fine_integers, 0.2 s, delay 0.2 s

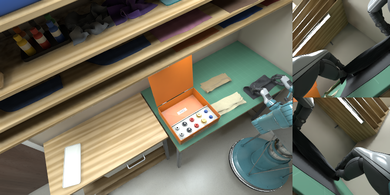R 467 -165 42, 81 20 -55, 53 13 84, 0, tips 14 36 124, 22 44 123, 6 47 125. L 418 15 41, 81 20 -55, -54 -13 -83, 0, tips 15 -42 124, 23 -49 125, 3 -46 125. Base. Camera -129 823 1178, 56 0 -83, -24 -96 -16
46695,-16488,4218,14445,18460,9990,0,1432,3639,12429,2162,4440,12348,577,4739,12532,41847,1548,4136,-17779,13893,-7462,0,1493,-4239,12424,2343,-4883,12527,256,-4572,12508,0,0,0

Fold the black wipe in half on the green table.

45896,-16678,3622,14346,18247,10126,0,1729,5997,11491,1868,3246,11715,504,3985,12133,41070,1343,3537,-17584,13732,-7621,0,1777,-6560,11386,1893,-3374,11852,493,-3912,12119,19,25,5
